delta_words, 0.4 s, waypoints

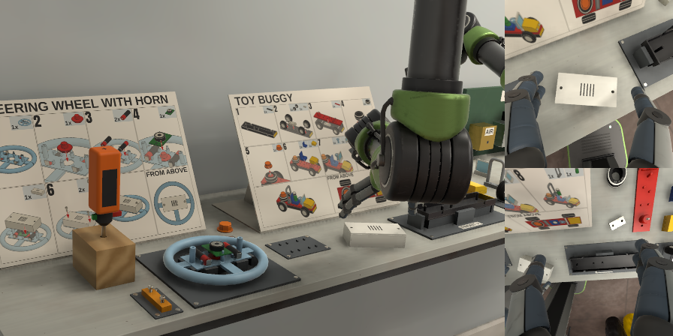R 407 331 1513, -9 99 12, 81 0 59, 126, tips 0 -75 146, 12 74 147, -12 74 147. L 289 455 1298, -6 82 57, 99 0 10, 126, tips 0 74 145, 12 -73 146, -12 -73 146. Base. Camera 524, 2 28 96, 100 -7 0

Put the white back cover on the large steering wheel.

R right 0 tipaway 0 L left 1 down 48 near 1 tipaway 0 close 1t500500500i500500500m500500500
